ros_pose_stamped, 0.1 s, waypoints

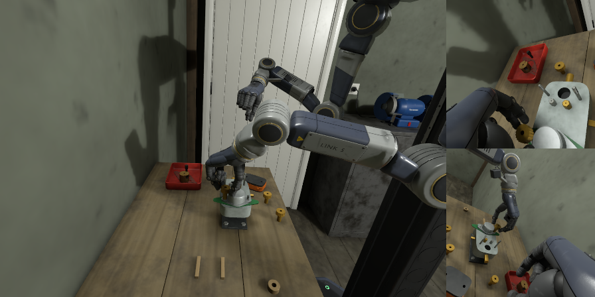R 396 -257 227, 16 27 -95, 48 82 31, 10, tips 15 29 125, 15 65 125, 6 43 74, -10 40 66, -21 39 59. L 488 37 114, -1 0 -100, -70 72 1, 29, tips 15 -25 124, 24 -68 126, 7 -69 126, -10 -41 65, -22 -40 58. Base. Camera 534 518 430, -6 -92 -39, -100 4 6
right_pose: {position: {x: 0.3955, y: -0.2569, z: 0.2273}, orientation: {x: 0.257, y: 0.954, z: 0.150, w: 0.041}}
right_gripper: {position: 0.0105}
right_thumb: {thumb_x: 0.0151, thumb_y: 0.0289, thumb_z: 0.1246}
right_index: {index_x: 0.0150, index_y: 0.0653, index_z: 0.1250}
right_middle: {middle_x: 0.0063, middle_y: 0.0434, middle_z: 0.0738}
right_ring: {ring_x: -0.0097, ring_y: 0.0404, ring_z: 0.0662}
right_little: {little_x: -0.0211, little_y: 0.0389, little_z: 0.0594}
left_pose: {position: {x: 0.4883, y: 0.0371, z: 0.1137}, orientation: {x: 0.375, y: -0.927, z: -0.002, w: 0.003}}
left_gripper: {position: 0.0285}
left_thumb: {thumb_x: 0.0149, thumb_y: -0.0250, thumb_z: 0.1242}
left_index: {index_x: 0.0240, index_y: -0.0684, index_z: 0.1258}
left_middle: {middle_x: 0.0065, middle_y: -0.0686, middle_z: 0.1256}
left_ring: {ring_x: -0.0100, ring_y: -0.0409, ring_z: 0.0648}
left_little: {little_x: -0.0218, little_y: -0.0396, little_z: 0.0581}
base: {forward: 0.0000, left: 0.0000, turn_left: 0.000}

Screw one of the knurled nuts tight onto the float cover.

right_pose: {position: {x: 0.3955, y: -0.2572, z: 0.2270}, orientation: {x: 0.257, y: 0.954, z: 0.150, w: 0.041}}
right_gripper: {position: 0.0108}
right_thumb: {thumb_x: 0.0152, thumb_y: 0.0279, thumb_z: 0.1246}
right_index: {index_x: 0.0145, index_y: 0.0657, index_z: 0.1259}
right_middle: {middle_x: 0.0062, middle_y: 0.0435, middle_z: 0.0740}
right_ring: {ring_x: -0.0097, ring_y: 0.0404, ring_z: 0.0663}
right_little: {little_x: -0.0210, little_y: 0.0382, little_z: 0.0586}
left_pose: {position: {x: 0.4881, y: 0.0350, z: 0.1142}, orientation: {x: 0.631, y: -0.776, z: -0.001, w: 0.003}}
left_gripper: {position: 0.0284}
left_thumb: {thumb_x: 0.0148, thumb_y: -0.0256, thumb_z: 0.1242}
left_index: {index_x: 0.0240, index_y: -0.0685, index_z: 0.1258}
left_middle: {middle_x: 0.0065, middle_y: -0.0688, middle_z: 0.1246}
left_ring: {ring_x: -0.0100, ring_y: -0.0399, ring_z: 0.0658}
left_little: {little_x: -0.0208, little_y: -0.0397, little_z: 0.0589}
base: {forward: 0.0001, left: 0.0003, turn_left: -0.001}
